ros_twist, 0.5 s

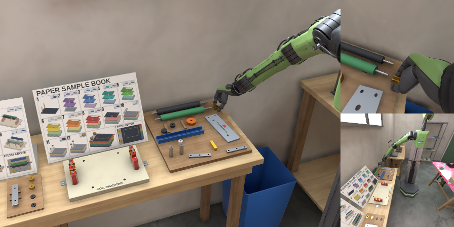R 150 -707 31, 35 0 -94, 0 -100 0, 15, tips 16 25 124, 15 67 125, 6 43 74, -10 40 66. Base. Camera 832 621 1052, -26 -77 -58, -95 33 -1

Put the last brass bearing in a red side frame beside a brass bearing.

twist: {linear: {x: 0.000, y: 0.000, z: -0.002}, angular: {x: 0.00, y: 0.00, z: 0.00}}
gripper: {position: 0.000}
thumb: {thumb_x: -0.001, thumb_y: 0.008, thumb_z: 0.000}
index: {index_x: 0.001, index_y: -0.014, index_z: 0.001}
middle: {middle_x: 0.000, middle_y: 0.000, middle_z: 0.000}
ring: {ring_x: 0.000, ring_y: 0.000, ring_z: 0.000}
cmd_vel: {linear: {x: 0.000, y: 0.000}, angular: {z: 0.000}}
